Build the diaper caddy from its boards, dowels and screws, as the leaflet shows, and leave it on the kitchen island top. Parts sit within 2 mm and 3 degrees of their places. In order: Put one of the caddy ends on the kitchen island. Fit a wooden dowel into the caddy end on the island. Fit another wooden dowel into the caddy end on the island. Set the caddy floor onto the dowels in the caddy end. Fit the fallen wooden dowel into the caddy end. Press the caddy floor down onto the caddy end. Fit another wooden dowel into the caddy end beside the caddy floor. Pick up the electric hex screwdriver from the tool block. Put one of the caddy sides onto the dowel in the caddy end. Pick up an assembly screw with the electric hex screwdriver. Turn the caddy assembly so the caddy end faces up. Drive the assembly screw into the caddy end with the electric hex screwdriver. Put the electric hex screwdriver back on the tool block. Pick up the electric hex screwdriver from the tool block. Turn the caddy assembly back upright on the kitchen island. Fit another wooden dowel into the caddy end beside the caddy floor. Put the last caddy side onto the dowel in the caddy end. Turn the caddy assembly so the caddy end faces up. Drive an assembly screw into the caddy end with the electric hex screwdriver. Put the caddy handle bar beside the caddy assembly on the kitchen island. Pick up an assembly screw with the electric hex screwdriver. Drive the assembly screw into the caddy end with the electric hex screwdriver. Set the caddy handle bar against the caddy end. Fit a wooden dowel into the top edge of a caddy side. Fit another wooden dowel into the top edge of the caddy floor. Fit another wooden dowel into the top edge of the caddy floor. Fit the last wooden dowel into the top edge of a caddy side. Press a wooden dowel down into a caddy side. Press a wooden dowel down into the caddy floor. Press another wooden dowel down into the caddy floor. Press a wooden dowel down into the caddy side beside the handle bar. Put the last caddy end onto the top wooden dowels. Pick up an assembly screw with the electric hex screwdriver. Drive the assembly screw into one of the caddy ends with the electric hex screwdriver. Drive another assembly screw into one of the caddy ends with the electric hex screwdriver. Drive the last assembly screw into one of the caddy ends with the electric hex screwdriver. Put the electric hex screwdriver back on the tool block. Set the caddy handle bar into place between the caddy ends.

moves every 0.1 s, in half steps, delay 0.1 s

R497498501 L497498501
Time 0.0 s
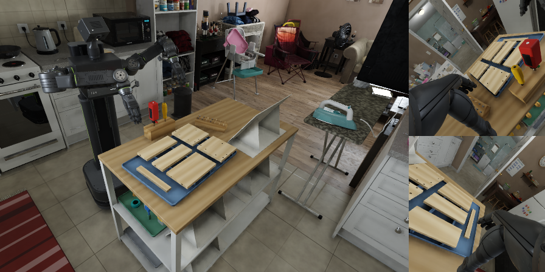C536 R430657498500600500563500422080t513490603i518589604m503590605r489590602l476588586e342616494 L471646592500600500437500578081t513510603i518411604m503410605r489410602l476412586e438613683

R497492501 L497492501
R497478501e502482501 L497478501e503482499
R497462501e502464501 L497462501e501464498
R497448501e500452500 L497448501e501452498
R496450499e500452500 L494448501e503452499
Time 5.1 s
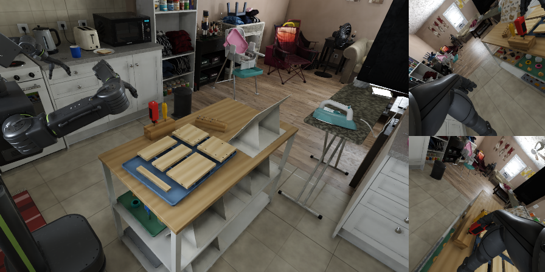C536 R411647528500600500569500572080t513490603i518589604m503590605r489590602l476588586e425604438 L312635556500600499431500428081t513510603i518411604m503410605r489410602l476412586e222602505

R493500495 B499488515
B499493508
hold
hold
hold
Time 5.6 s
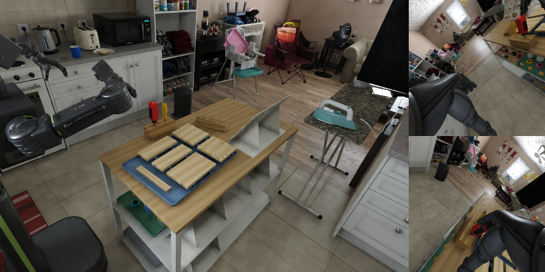C536 R410647528500600500567500574080t513490603i518589604m503590605r489590602l476588586e427604439 L310635554500600499433500426081t513510603i518411604m503410605r489410602l476412586e222602499

R499502494 B500498500
B500494500
B500487500
R501500491 B500479500
B500472500
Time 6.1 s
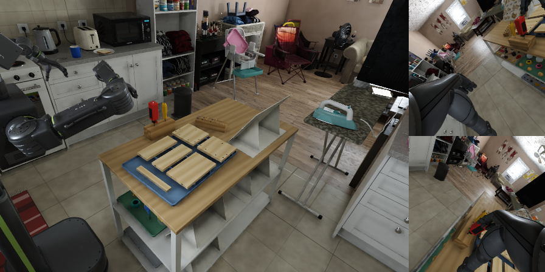C536 R413647525500600500567500574080t513490603i518589604m503590605r489590602l476588586e431604435 L313636551500600499433500426081t513510603i518411604m503410605r489410602l476412586e226602496

B500465500
B501459500
B501453500
B501448500
B500442500
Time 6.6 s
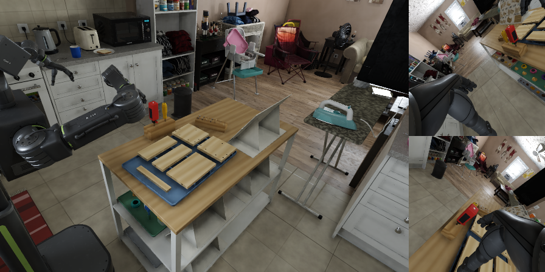C536 R430647510500600500567500574080t513490603i518589604m503590605r489590602l476588586e448604420 L330636536500600499433500426081t513510603i518411604m503410605r489410602l476412586e242602481

B500438500
B500434500
B501431500
B501428500
B501426500
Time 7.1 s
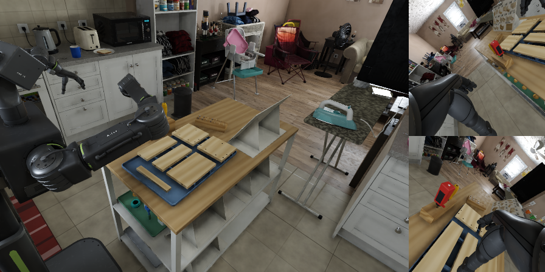C536 R456647486500600500567500574080t513490603i518589604m503590605r489590602l476588586e474604397 L356635512500600499433500426081t513510603i518411604m503410605r489410602l476412586e268602458

B500424500
B501424501
R493510524498500499500 B501425501
B501426500
L491508503 B500428500
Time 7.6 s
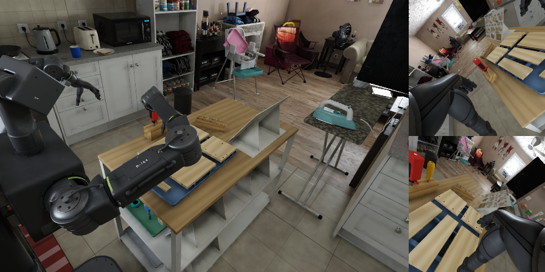C536 R486647461500600500567500574080t513490603i518589604m503590605r489590602l476588586e501605374 L386636486500600499433499426081t513510603i518411604m503410605r489410602l476412586e299602434

B500430500
B500433499
L488504499500500500500 B500437499
B500441500
B500446500
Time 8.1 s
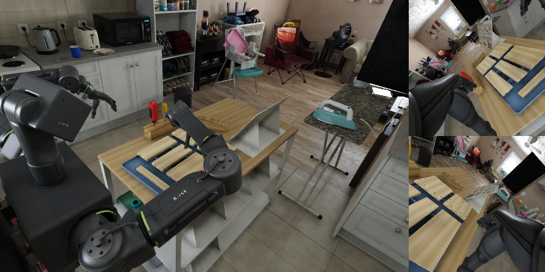C536 R510647436501600500567499574080t513490603i518589604m503590605r489590602l476588586e527605351 L410635462500600500433500426081t513510603i518411604m503410605r489410602l476412586e325602412

B501452500
L523500499 B501457500
L522500500500500500500 B501463500
B501469500
L493498500 B501477500
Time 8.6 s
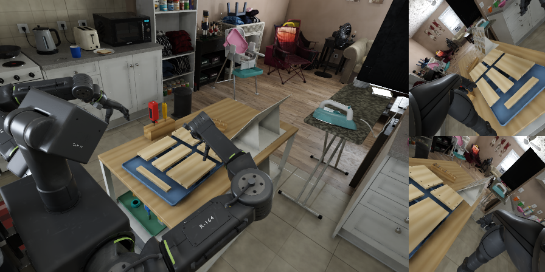C536 R529648422500600500567500574080t513490603i518589604m503590605r489590602l476588586e544606336 L429636448500600500433500426081t513510603i518411604m503410605r489410602l476412586e343603402

B500485501
B500492500
B500496501
B500497506
B499495513
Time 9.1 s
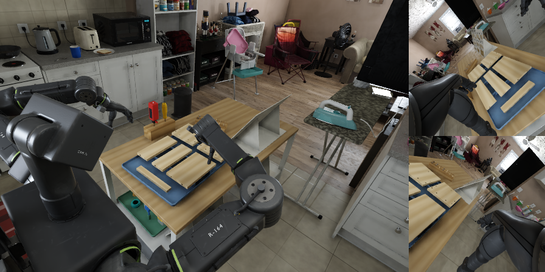C536 R530647420500600500567500574080t513490603i518589604m503590605r489590602l476588586e548606333 L430636446500600500433500425081t513510603i518411604m503410605r489410602l476412586e346603398

B499491521
B498487527
B498483534
B498480541
B498477547
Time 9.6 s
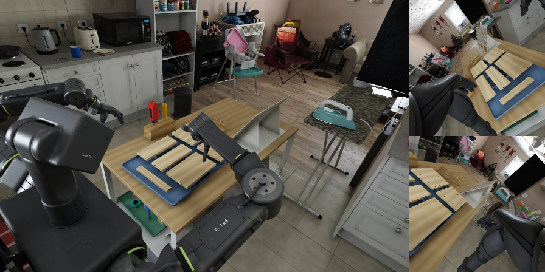C536 R523647424500600500559500581080t513490603i518589604m503590605r489590602l476588586e550606339 L421636438501600500442500419081t513510603i518411604m503410605r489410602l476412586e342603383

B498475553
B498472558
B498470564
B497468569
B497465573
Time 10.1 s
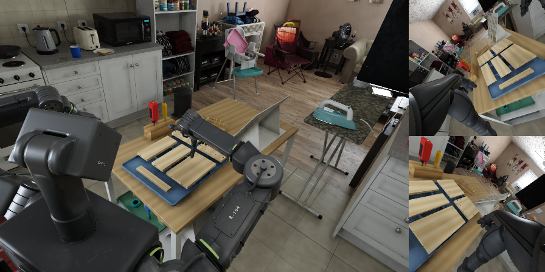C536 R508647430500600500539500592080t513490603i518589604m503590605r489590602l476588586e552606353 L405636422501600500461500408081t513510603i518411604m503410605r489410602l476412586e340603350

L501498496 B498463576
B498462580
B498461583
B497459585
B497458586
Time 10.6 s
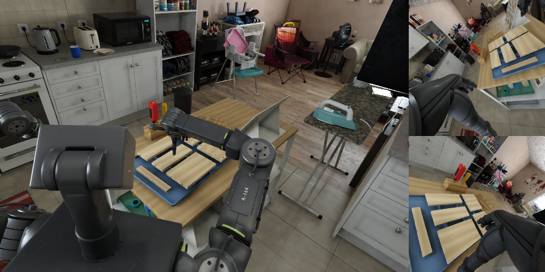C536 R486647432500600500511500599080t513490603i518589604m503590605r489590602l476588586e551606372 L390636395501600500489500401081t513510603i518411604m503410605r489410602l476412586e349603308

B498458587
B498458588
B498458588
B498459587
B498459586
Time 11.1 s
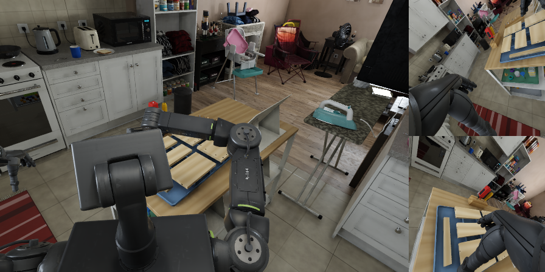C536 R462647428500600500479500598080t513490603i518589604m503590605r489590602l476588586e543606391 L383636362501600500521500402081t513510603i518411604m503410605r489410602l476412586e372603266

B497460584
B497461581
B498463578
B498464575
B498466571
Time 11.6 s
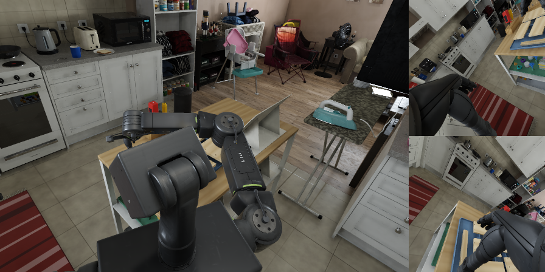C536 R443647417500600500452500588080t513490603i518589604m503590605r489590602l476588586e531606405 L386636331500600501549500413081t513510603i518411604m503410605r489410602l476412586e403603236

B498468566
B498471561
B497474556
B497476550
B498479544
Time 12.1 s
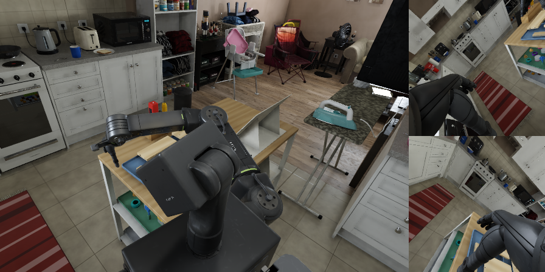C536 R431647406500600500434500575080t513490603i518589604m503590605r489590602l476588586e519606413 L395636310500600501566500425081t513510603i518411604m503410605r489410602l476412586e432603221

B499482537
B499486531
B499489524
B499492517
B499495510
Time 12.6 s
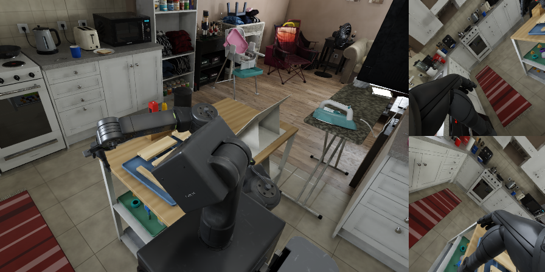C536 R426647400500600500426500568080t513490603i518589604m503590605r489590602l476588586e513606416 L400636300500600501574500433081t513510603i518411604m503410605r489410602l476412586e446603215

hold
hold
hold
R503506495486506503500t500504501i500496501m500496500r500496500l500497502e503498502
R506516492472514505500t500510501i500490501m500490500r500490500l500493504e511494505
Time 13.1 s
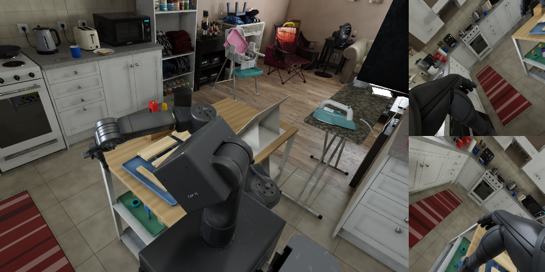C536 R426647399500600499426501568080t513490603i518588605m503589605r489589602l476587586e513606417 L400636300500600501574500433081t513510603i518411604m503410605r489410602l476412586e447603215

R511524495454524507500t500511501i500488501m500488500r500488500l500491504e519494511
R518528503442532506500t500513500i500488500m500488500r500488500l501490504e532494517
R527530514433538505500t500511500i500489500m500488500r500488500l501491503e541510528
R536530525431542501500t500504500i500499500m500499500r500494500l500495502e550528537
R545528534431544498500t501521498i500489499m500493499r500494500l500494501
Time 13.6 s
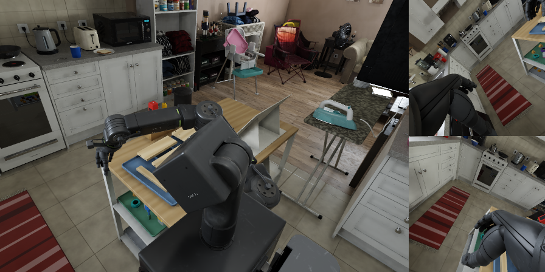C536 R429653399491591460443528577052t513507605i518571606m503572605r490571602l477574592e520607421 L400636300500600501574500433081t513510603i518411604m503410605r489410602l476412586e447603215

R553528539433546495500t500504500i500497500m500496500
R558528540434544493500t500512499i500494500
R563530539434544491500t499494500i500501500
R566530538432542489500m500499500
R568530535432542489500
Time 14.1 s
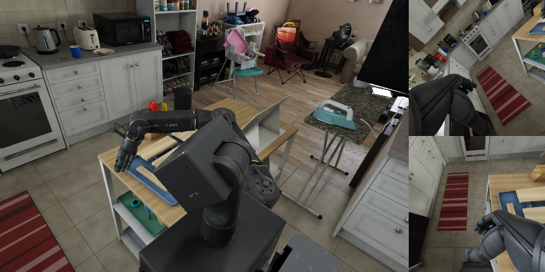C536 R441659406475563426471568567041t512514604i518567605m503568605r490568602l477570592e535618429 L400636300500600501574500433081t513510603i518411604m503410605r489410602l476412586e447603215

R571530535433542488500
R573532531433540485500
R573530531431538484500
R574530530431538484500
R576528528432538482500
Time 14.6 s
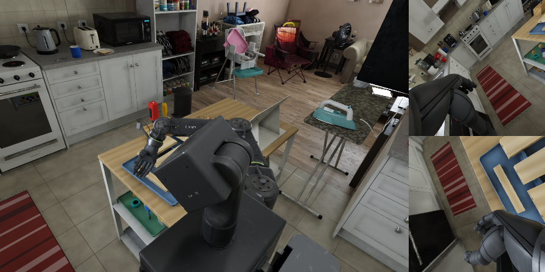C536 R455664412454525415495595530044t512511604i518567605m503568605r490568602l477570592e552629433 L400636300500600501574500433081t513510603i518411604m503410605r489410602l476412586e447603215

R578528527433538481500
R580528529432538479500e572528494
R582528530432536479500
R582528532432536479500
R584526534433536478500
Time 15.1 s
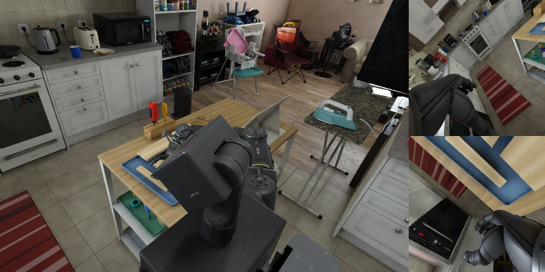C536 R471669419432492427511597479044t512511604i518568605m503568605r490568602l477570592e569636431 L400636300500600501574500433081t513510603i518411604m503410605r489410602l476412586e447603215

R585526535434538476500
R587526536434538476500
R588526539435538474500
R588526541435538474500
R589526544436538473500
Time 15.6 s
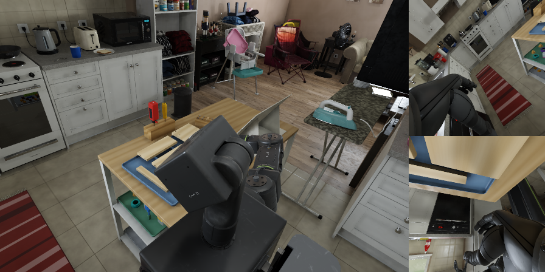C536 R489675428412478459513572432044t512511604i518568605m503568605r490568602l477570592e585638426 L401636300500600501574500433081t513510603i518411604m503410605r489410602l476412586e447603215

R590528545436540473500
R592528547436540473500
R592526549438542474500
R591526551439542472500
R590526553441544473500
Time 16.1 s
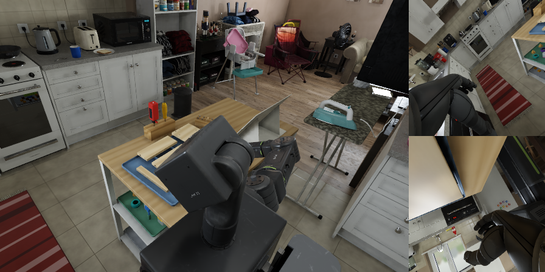C536 R508681440401486498498531405044t512511604i518567605m503568605r490568602l477570592e596636420 L401636300500600501574500433081t513510603i518411604m503410605r489410602l476412586e447603215

R589526554441544473500
R588526556439546475500
R585526556438546477500
R581526556439548480500
R577526558439548482500
